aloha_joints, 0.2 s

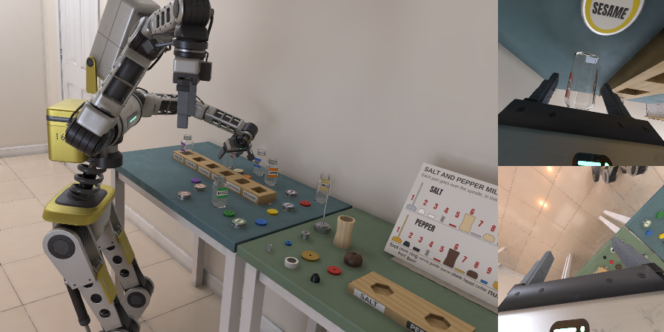R joints 151 -9 107 76 31 102 117, 331 -440 441, 0 0 -100, 0 100 0, 110. L joints 79 60 -95 72 -123 107 -45, 410 552 56, -37 60 -71, -85 -53 0, 80. Torso joints 423. Base. Camera 441 -1345 644, 3 95 -32, 100 0 10
[1.373, 1.047, -1.656, 1.265, -2.140, 1.861, -0.792, 0.73, 2.642, -0.153, 1.872, 1.319, 0.533, 1.774, 2.034, 1.00, 0.423, 0.000, 0.000, 0.000]

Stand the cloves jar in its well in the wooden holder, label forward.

[1.387, 1.053, -1.653, 1.276, -2.140, 1.876, -0.797, 0.73, 2.642, -0.153, 1.872, 1.320, 0.533, 1.774, 2.033, 1.00, 0.423, 0.000, 0.000, 0.000]
